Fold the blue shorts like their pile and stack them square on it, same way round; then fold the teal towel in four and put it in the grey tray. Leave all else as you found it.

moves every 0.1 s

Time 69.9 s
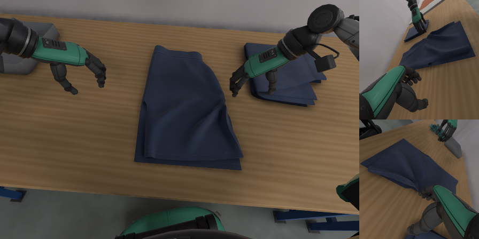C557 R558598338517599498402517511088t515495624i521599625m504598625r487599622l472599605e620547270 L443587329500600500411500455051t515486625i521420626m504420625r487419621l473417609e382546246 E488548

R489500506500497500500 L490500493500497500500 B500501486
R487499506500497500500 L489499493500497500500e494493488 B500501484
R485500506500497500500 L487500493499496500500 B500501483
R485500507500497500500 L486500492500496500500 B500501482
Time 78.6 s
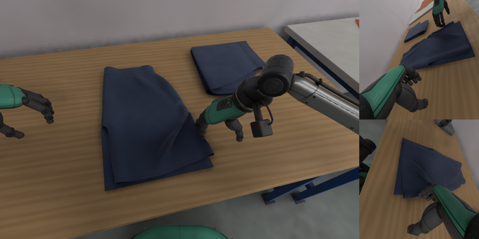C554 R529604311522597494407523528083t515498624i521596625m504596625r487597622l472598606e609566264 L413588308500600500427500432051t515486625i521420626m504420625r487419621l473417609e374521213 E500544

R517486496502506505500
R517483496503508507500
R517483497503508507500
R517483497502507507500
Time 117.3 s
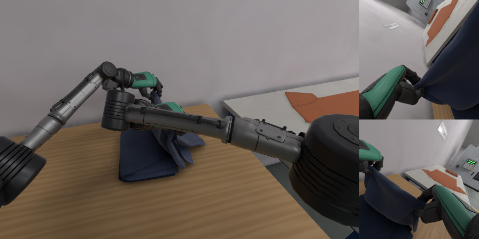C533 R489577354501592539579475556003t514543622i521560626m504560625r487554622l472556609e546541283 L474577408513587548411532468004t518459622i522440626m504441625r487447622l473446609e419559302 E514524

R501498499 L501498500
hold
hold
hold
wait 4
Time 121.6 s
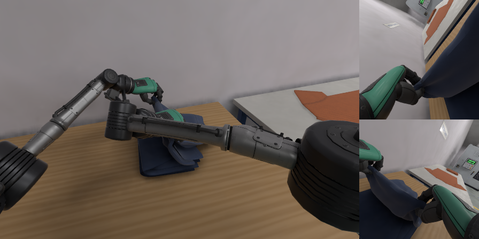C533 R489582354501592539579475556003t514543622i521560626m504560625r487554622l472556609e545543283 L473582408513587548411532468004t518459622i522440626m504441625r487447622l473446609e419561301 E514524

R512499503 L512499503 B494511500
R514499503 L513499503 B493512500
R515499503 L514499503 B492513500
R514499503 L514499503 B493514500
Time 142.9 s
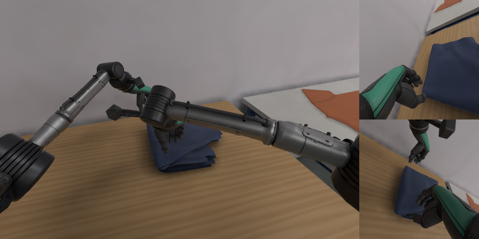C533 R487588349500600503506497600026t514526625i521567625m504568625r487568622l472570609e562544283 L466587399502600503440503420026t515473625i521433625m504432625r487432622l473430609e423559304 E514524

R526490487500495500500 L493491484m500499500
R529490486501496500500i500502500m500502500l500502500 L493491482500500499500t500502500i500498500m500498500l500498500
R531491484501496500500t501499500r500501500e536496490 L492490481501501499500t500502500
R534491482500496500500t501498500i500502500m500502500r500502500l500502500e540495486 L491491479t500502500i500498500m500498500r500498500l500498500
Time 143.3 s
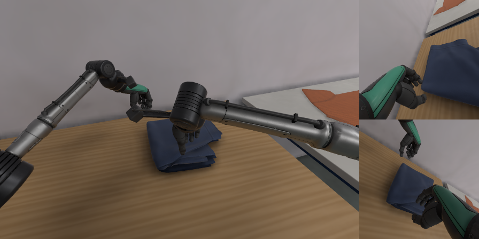C533 R498584343499600504500496600030t515525625i521569625m504569625r487570622l472572609e577543280 L463584392502600504440504420029t515475625i521431625m504431625r487430622l473428609e414561299 E514524

R537491481500496500500e540497483 L490492477t500502500
R539492481500495500500t500498500i500502500m500502500r500502500l500502500e541498479 L490492476t500502500i500498500m500498500r500498500l500498500
R541493480500495500500 L489492475500500499500m500499500
R543492479499496500500t500498500i500502500m500502500r500502500l500502500 L489492474t500502500i500498500m500498500r500498500l500498500
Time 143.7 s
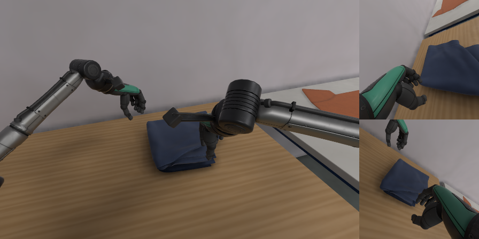C533 R517580334498600505493495600034t515523625i521571626m504572625r487572622l472574609e595542271 L458580381503600504440505420034t515477625i521429625m504429625r487428622l473426609e404562292 E514524

R544493478499496499500 L489493473
R545493477500496499500t500498500i500502500l500502500 L488493472500501500500t500502500i500498500m500498500r500498500l500498500
R545494477500496500500t500498500m500501500r500501500e538497457 L488494472
R545494477500496500500t500498500i500502500m500502500r500502500l500502500 L488494472500501499500t500502500i500498500m500498500r500498500l500498500
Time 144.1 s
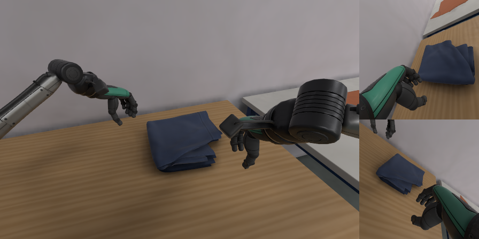C533 R536577324498600506487494599038t515521625i521573626m504573625r487574622l472576609e612542255 L453577369503600505439506421037t514479625i521427625m504427625r487426622l472424609e393560284 E514524

R546494477500495500500t500498500 L488494472
R545494478500495500500t500498500i500502500m500502500r500502500l500502500 L487493472t501502500m500498500l500498500
R544495478499496500500 L487494472t501502500i500499500r500499500
R544495478499496500500t500498500i500502500m500502500r500502500l501502500 L488494473500500499500t500503500i500498500m500498500r500498500l500498500
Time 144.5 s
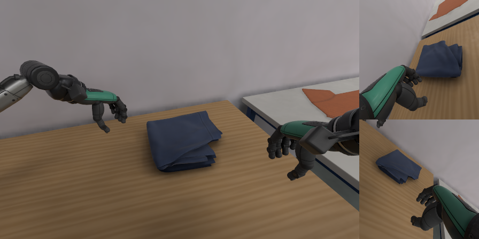C533 R554575316498600506481493598041t515519625i521575626m504575625r487576622l472578609e623541232 L448575358504600505439507421041t515481625i521425625m504425625r487425622l472422609e383554272 E514524

R543495479500496500500 L488495475t500502500
R541495480500496500500t500498500i500502500m500502500r500502500l500502500 L489495475500501500500t500502500i500498500m500498500r501498500l500498500
R539496481500496500500 L490495476
R537496482500496500500t500498500i500502500m500502500r500502500l500502500 L490495477500501499500t500502500i500498500m500498500r500498500l500498500
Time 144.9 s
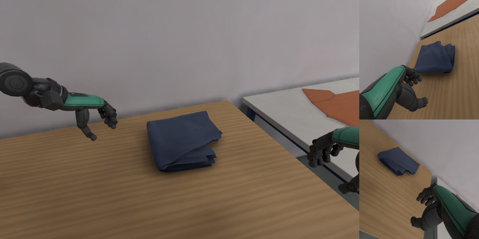C533 R574573306497600507474492596046t515517625i521577626m504577625r487578622l472580609e627540211 L443573346504600506439507421045t515483625i521423625m504422625r488422622l472420609e376534258 E514524

R534496483500495500500 L490496479m500499500
R532496484500495500500t500498500i500502500m500502500r500502500l500502500 L490495481t500502500i500498500m500498500r500498500l500498500
R529497486500496500500 L491496483500500499500t500502500m500499500
R525497487500496500500t500498500i500502500m500502500r500502500l500502500 L492497484t500502500i500498500m500498500r500498500l500498500
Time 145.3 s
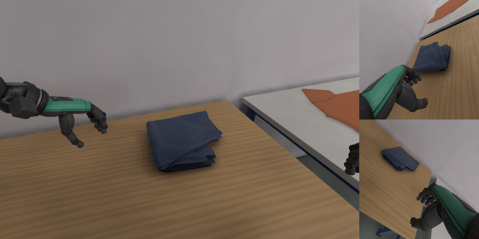C533 R587571300497600508468492594049t515515625i521579626m504579625r487580622l472582609e625538196 L439571338506600507438509422049t515485625i521421625m504421625r488421622l472418609e376519246 E514524

R521497489500496499500 L493497486500500500500t500502500
R517497492500496500500 L495497489
R510498496 L497498494500500500500
R504499498500499500500
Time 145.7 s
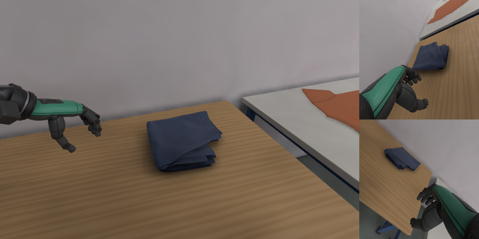C533 R593570297496600508464491593052t514514625i521580626m504581625r487581622l472583609e624537190 L437570334506600507438509422052t515487625i521420625m504420625r487419622l472417609e377515240 E514524

hold
hold
B500500501
B498502507
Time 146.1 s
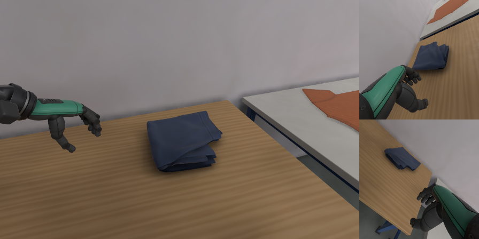C533 R593570297496600508463491593052t514514625i521580626m504581625r487581622l472583609e624537190 L437570334506600507438509422052t515487625i521420625m504420625r487419622l472417609e377515240 E514524

B495505520
B491509535
B487513548
B484515558
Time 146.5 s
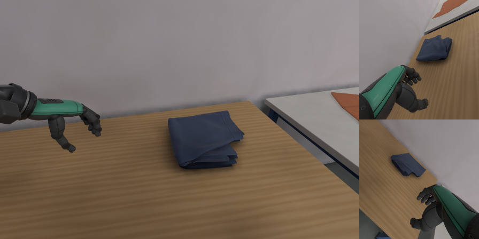C534 R593570297496600508463491593052t514514625i521580626m504581625r487581622l472583609e624537187 L437570334505600507438508422052t515487625i521420625m504419625r487419622l472417609e378515243 E514524

B482517566
B481518571
B480518573
B480517572
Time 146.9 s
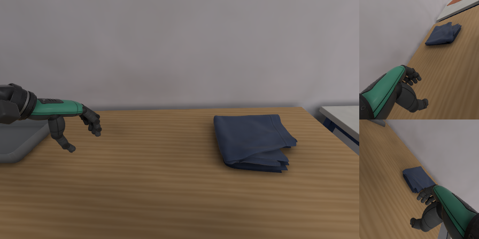C534 R593570297496600508463491593052t514514625i521580626m504581625r487581622l472583609e624537189 L437570334506600507438509422052t515487625i521420625m504419625r487419622l472417609e377515240 E514524

B482517567
B484515559
B487513549
L502500500 B490510537
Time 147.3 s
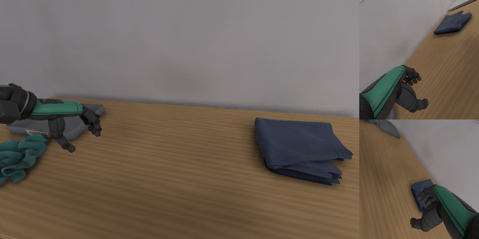C533 R593570297497600508463491593052t514514625i521580626m504581625r487581622l472583609e624537189 L437570334506600507438509422052t515487625i521420625m504419625r487419622l472417609e378515242 E514524

B494506523
hold
B500503501
R502501501 B500507499
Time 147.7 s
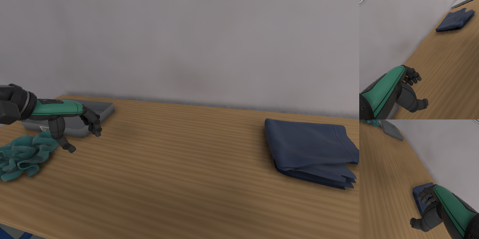C533 R593571297496600508463491593052t514514625i521580626m504581625r487581622l472583609e623537190 L437570334505600507438509422052t515487625i521420625m504419625r487419622l472417609e376515240 E514524

B500512499
B500516499
B500521500
B500525500
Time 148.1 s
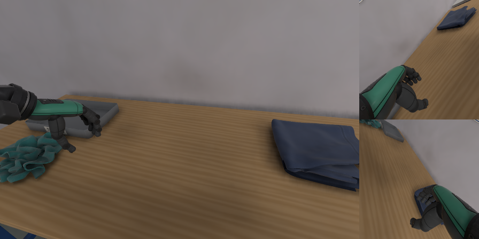C533 R593570297496600508463491593052t514514625i521580626m504581625r487581622l472583609e625537190 L437570334505600507438509422052t515487625i521420625m504419625r487419622l472417609e378515240 E514524

B500529500
B499533500
B499537500
B499541500
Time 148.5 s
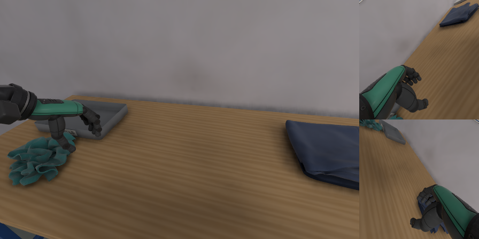C533 R593570297496600508463491593052t514514625i521580626m504581625r487581622l472583609e625537189 L437570334505600507438509422052t515487625i521420625m504419625r487419622l472417609e379515240 E514524

B500544500
B500547500
B499550500
B499553500
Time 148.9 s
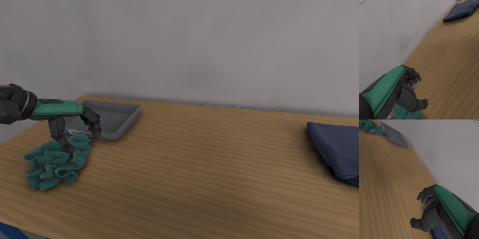C534 R593571297496600508463491593052t514514625i521580626m504581625r487581622l472583609e626537189 L437570334505600507438509422052t515487625i521420625m504419625r487419622l472417609e379515239 E514524

B499555500
B499557500
B499559500
B499561500
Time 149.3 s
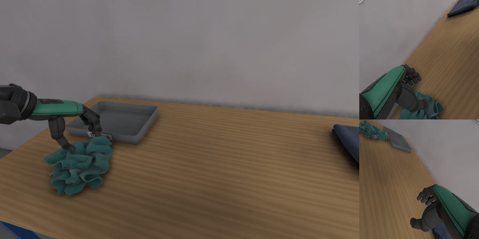C533 R593570297496600508463491593052t514514625i521580626m504581625r487581622l472583609e627537189 L437570334505600507438509422052t515487625i521420625m504419625r487419622l472417609e380515240 E514524

B499562500
B499562500
B499562500
B499563500
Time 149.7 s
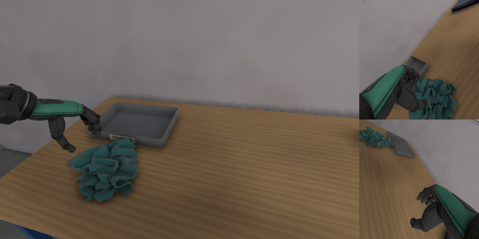C533 R593570297496600508463491593052t514514625i521580626m504581625r487581622l472583609e627537189 L437570334506600507438509422052t515487625i521420625m504419625r487419622l472417609e380515239 E514524

B499563500
B499562500
B499561500
B499560500
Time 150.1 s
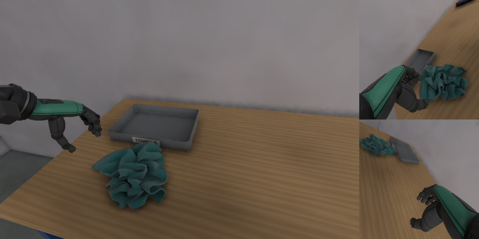C533 R593570297497600508463491593052t514514625i521580626m504581625r487581622l472583609e624537190 L438570334506600507438509422052t515487625i521420625m504419625r487419622l472417609e377515240 E514524

B499558500
B499556500
B499554500
B499552500
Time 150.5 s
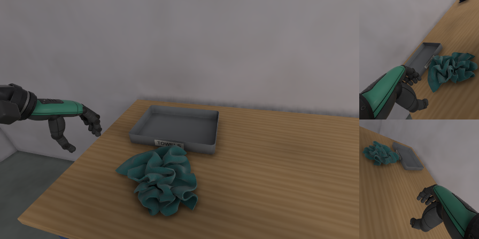C533 R593570297497600508463491593052t514514625i521580626m504581625r487581622l472583609e627537189 L438570334506600507438509422052t515487625i521420625m504419625r487419622l472417609e380515240 E514524

B499549500
B500546500
B500542500
B499539500
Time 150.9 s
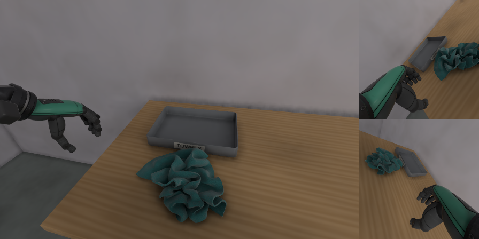C534 R593570297497600508463491593052t514514625i521580626m504581625r487581622l472583609e626537189 L438571334506600507438509422052t515487625i521420625m504419625r487419622l472417609e379515240 E514524

B499535500
B500531500
B500527501
B499524500
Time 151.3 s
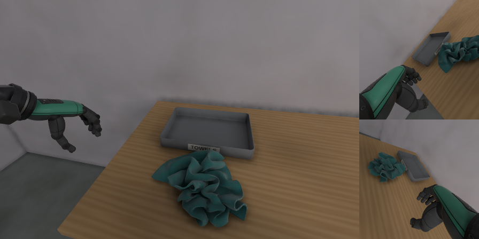C533 R593570297497600508463491593052t514514625i521580626m504581625r487581622l472583609e624537190 L438571334506600507438509422052t515487625i521420625m504419625r487419622l472417609e377515240 E514524

B499519500
B500514500
B500510500
hold
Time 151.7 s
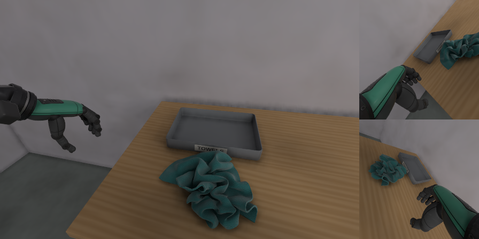C533 R593570297497600508463491593052t514514625i521580626m504581625r487581622l472583609e624537190 L438571334506600507438509422052t515487625i521420625m504419625r487419622l472417609e377515240 E514524

hold
hold
hold
hold
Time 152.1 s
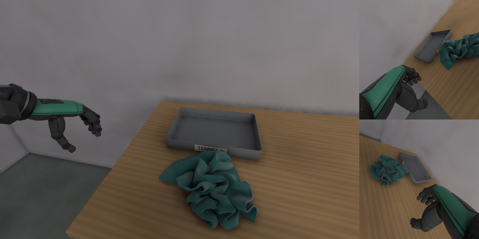C533 R593570297496600508463491593052t514514625i521580626m504581625r487581622l472583609e623537190 L437570334506600507438509422052t515487625i521420625m504419625r487419622l472417609e377515240 E514524

hold
E497509
E487532
E475560
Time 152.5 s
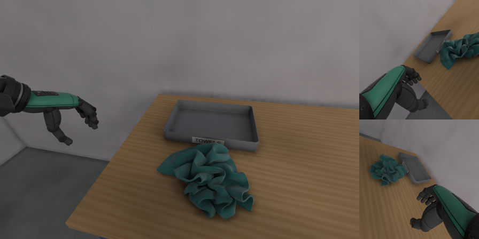C537 R591569300496600508461491592052t514514625i521580626m504581625r487581622l472583609e625535194 L435569333505600507440509420052t515487625i521420625m504419625r487419622l472417609e377514237 E512528

E467577
E469573
E479549
hold
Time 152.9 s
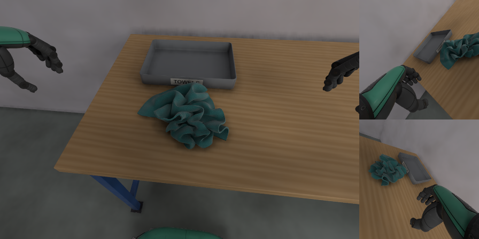C553 R583564312495600507451491587052t514514625i521580626m504581625r487581622l472583609e628530210 L423564327505600507450509414052t515487625i521420625m504419625r487419622l472417609e376508226 E506543

hold
hold
hold
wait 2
L509502503500502500500t500499500m500501500l500501500
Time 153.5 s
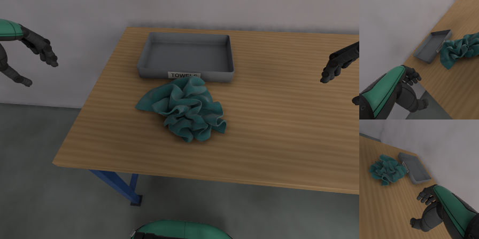C555 R581563314495600507450491586052t514514625i521580626m504581625r487581622l472583609e628529212 L422563327504600507451509413052t515487625i521420625m504419625r487419622l472417609e376508225 E505545

L518505507500504500500r500501500
L524508509500505500500i500501500
L526510510500505500500t500498500i500502500m500502500r500502500l500502500
L529512511499506501500t500495500
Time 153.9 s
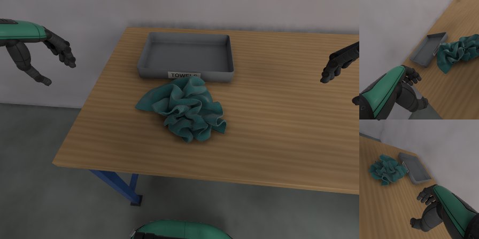C555 R581563314495600507450491586052t514514625i521580626m504581625r487581622l472583609e628529212 L430566330505600507446509416051t515486625i521420625m504420625r487420622l472418609e374514233 E505545

L530514511499507501500t500498500i500502500m500502500r500502500l500502500
L530516512500507500500t500496500i500503500m500502500
L530518512500507500500t501491498i500506499m500503499r500502500l500502500
L529521511500508500500t500498500i500501500m500501500
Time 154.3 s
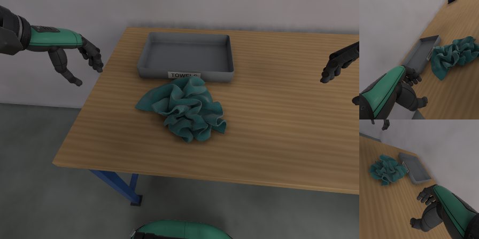C555 R581563314495600507450491586052t514514625i521580626m504581625r487581622l472583609e628529212 L444573335505600505437507423041t515480624i521424625m504423625r487422622l472420609e374540249 E505545

L529522511500508500500t500495499i500503500m500503500r500502500l500502500
L528523510500508501500t499504501i500499501m500501501
L526524509500508501500t500502500i500501500m500502500r500502500l500502500e516525520
L523526509500508501500e515519517
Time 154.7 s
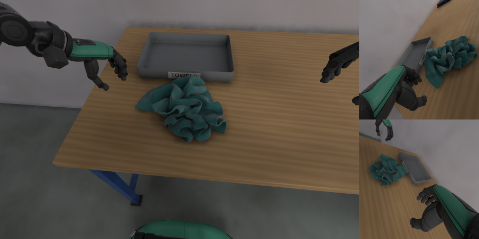C555 R581563314495600507450491586052t514514625i521580626m504581625r487581622l472583609e628529212 L454582339505600504429506430038t515479624i521426626m504425626r487424622l472422609e382556260 E505545

L520526508500508500500t500499500i500501500r500502500l500502500
L517526507500507500500t500495500i500503500m500502500
L515526506500507500500t500499500i500502500r500502500l500502500
L513525505500506500500t500497500i500502500
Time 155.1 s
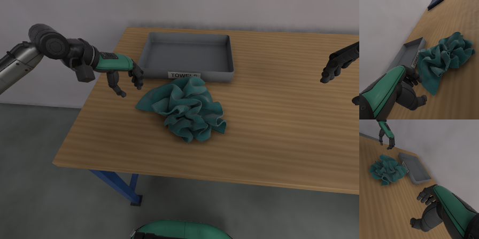C555 R582563314495600507450491586052t514514625i521580626m504581625r487581622l472583609e628529212 L464594343505600503421506440035t515477624i521428625m504427625r487426622l472424609e388564265 E505545

L511524505500505500500t500501500m500501500r500502500
L508522504500505501500
L506517503500504500500
L504510501501502500500
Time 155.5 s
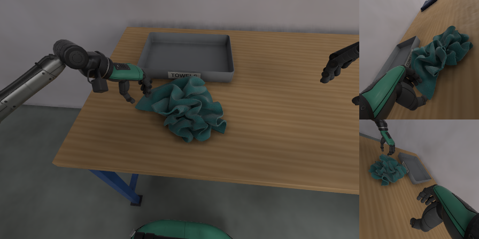C555 R581563314495600507450491586052t514514625i521580626m504581625r487581622l472583609e628529212 L467603344504600502417505445034t515478624i521429625m504428625r488428622l472425609e392568267 E505545

hold
hold
L499499500500500500500
hold
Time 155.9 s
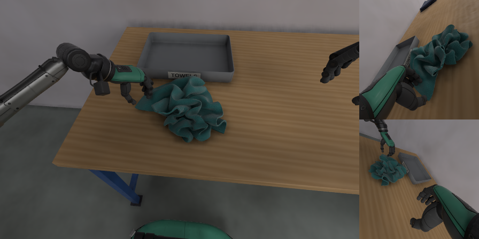C555 R581563314495600507450491586052t514514625i521580626m504581625r487581622l472583609e628529212 L468605345504600503416505446035t515478624i521429625m504428625r488428622l472425609e392569267 E505545

L500502501
L501504501
L502506500
L502506500
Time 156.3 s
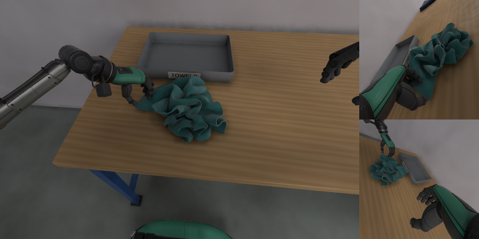C555 R581563314495600507450491586052t514514625i521580626m504581625r487581622l472583609e628529212 L468606345504600503416505446035t515478624i521429625m504428625r488428622l472425609e393569267 E505545

L501507501
L501507501
L501507500
L501505500
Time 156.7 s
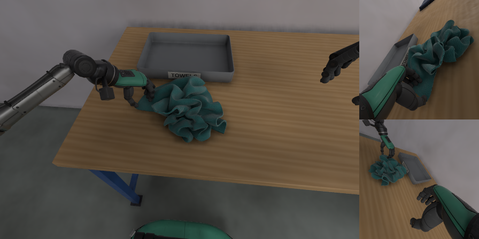C555 R581563314495600507450491586052t514514625i521580626m504581625r487581622l472583609e628529212 L469609345504600503416505446035t515478624i521429625m504428625r488428622l472425609e393570267 E505545

L500503500
Lt500499500
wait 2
Li500501500r500503500l500504500
Lt501494499i500503499m500502499r500506500l500507500
Lt501488498i500506499m500503499
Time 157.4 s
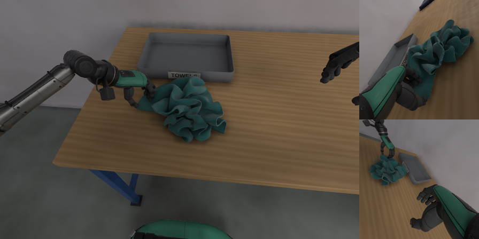C555 R581563314495600507450491586052t514514625i521580626m504581625r487581622l472583609e628529213 L469609345504600503416505446034t515478624i521429625m504429625r488431622l472429609e394571267 E505545

Lt501486497i500507498m500504499
Lt501489498i500506499r500502500
Lt501493499i500505500m500503500r500502500l501502500
Li500504500m500503500r500503500l501503500
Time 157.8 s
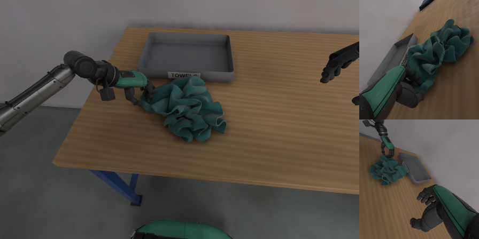C555 R581563314495600507450491586052t514514625i521580626m504581625r487581622l472583609e628529212 L469610345504600503416505446015t516464622i521436624m504432624r488435622l472433609e394571267 E505545

Lt500496500i500504500m500504500r500503500l500503500
L500501500t500496499i500504499m500504500r500504500l500503500
Lt500496499i500504499m500504500l500503500
Lt500496499i500504499m500504500r500503500l500503500
